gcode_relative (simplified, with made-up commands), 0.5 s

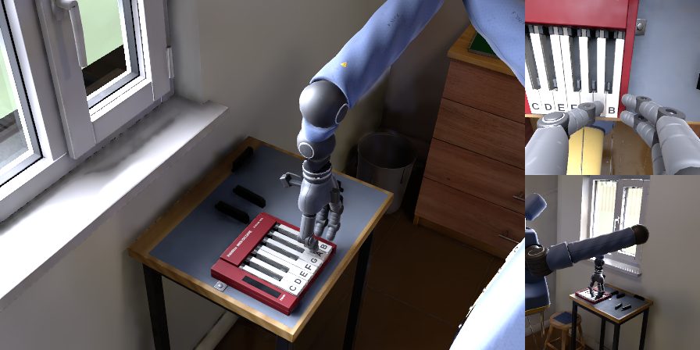R 566 -61 54, -10 -3 -99, 20 -98 1, 28, tips 0 -26 177, 15 24 178, -15 24 178. Base. Camera -25 773 1098, 52 -56 -65, -72 -69 2

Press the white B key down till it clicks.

G91 G1 X17.7 Y11.5 Z9.5 A4.5 B-1.9 C-0.1 S28.6
M100 (middle) 0.0 1.2 0.1
